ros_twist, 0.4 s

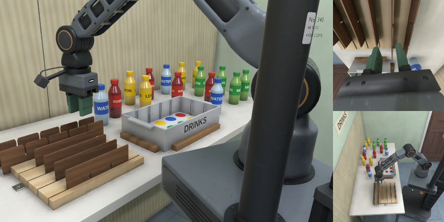R 476 297 125, 0 0 -100, 86 51 0, 32. Base. Camera -290 445 388, 83 -45 -33, -47 -88 4

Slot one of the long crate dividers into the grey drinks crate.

twist: {linear: {x: 0.047, y: 0.176, z: -0.059}, angular: {x: -0.01, y: 0.01, z: -0.34}}
gripper: {position: 0.032}
cmd_vel: {linear: {x: 0.000, y: 0.000}, angular: {z: 0.000}}
